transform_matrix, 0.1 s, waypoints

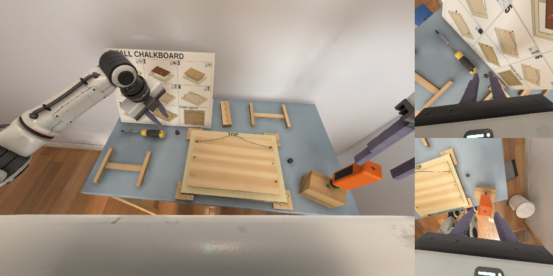R 278 -386 246, -16 9 -98, -46 -89 -1, 62. L 528 178 112, 26 -9 -96, 74 -62 26, 30. Base. Head 0 57. Camera 140 0 569, 55 0 -84, 0 -100 0
right matrix: 0.871 -0.463 -0.164 0.278 -0.454 -0.886 0.092 -0.386 -0.188 -0.006 -0.982 0.246; gripper: 0.062
left matrix: 0.622 0.738 0.261 0.528 0.777 -0.623 -0.090 0.178 0.097 0.258 -0.961 0.112; gripper: 0.030
base: 0.000 0.000 0.000
head: 0.002 0.993

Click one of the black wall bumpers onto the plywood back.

right matrix: 0.870 -0.463 -0.170 0.283 -0.453 -0.886 0.099 -0.391 -0.197 -0.009 -0.980 0.258; gripper: 0.030
left matrix: 0.691 0.708 0.146 0.536 0.720 -0.692 -0.052 0.161 0.064 0.141 -0.988 0.088
